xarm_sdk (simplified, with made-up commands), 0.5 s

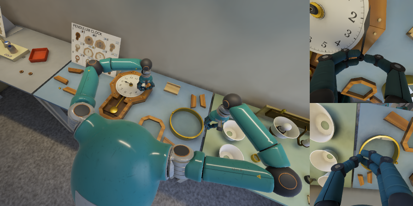R 348 -349 200, 0 1 -100, -18 98 1, 0, tips 0 -4 145, 12 6 146, -12 4 147. L 520 115 84, 1 0 -100, 50 -87 0, 8, tips 0 14 129, 12 -10 130, -12 -13 130. Base. Camera -109 -154 907, 55 16 -82, 38 -92 7
right.set_servo_cartesian([348.0, -349.1, 199.8, 179.6, 0.1, -169.4])
right.set_gripper_position(0)
right.move_thumb(0.0, -4.2, 145.1)
right.move_index(11.5, 6.3, 145.9)
right.move_middle(-11.5, 4.0, 146.7)
left.set_servo_cartesian([519.7, 115.0, 84.4, 179.9, -0.5, 29.9])
left.set_gripper_position(55)
left.move_thumb(0.0, 13.9, 129.3)
left.move_index(11.5, -10.0, 129.8)
left.move_middle(-11.5, -12.7, 130.4)
base.move(0.0, 0.0, 0.0)

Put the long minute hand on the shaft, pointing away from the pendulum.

right.set_servo_cartesian([347.9, -349.2, 199.7, 179.7, 0.0, -169.4])
right.move_thumb(0.0, -2.0, 144.7)
right.move_index(11.5, 6.1, 145.4)
right.move_middle(-11.5, 2.3, 145.9)
left.set_servo_cartesian([540.7, 230.6, 84.5, 180.3, -0.2, 1.0])
left.set_gripper_position(39)
left.move_thumb(0.0, 13.1, 128.8)
left.move_index(11.5, -9.4, 129.7)
left.move_middle(-11.5, -10.7, 129.6)
base.move(0.0, 0.1, 0.0)
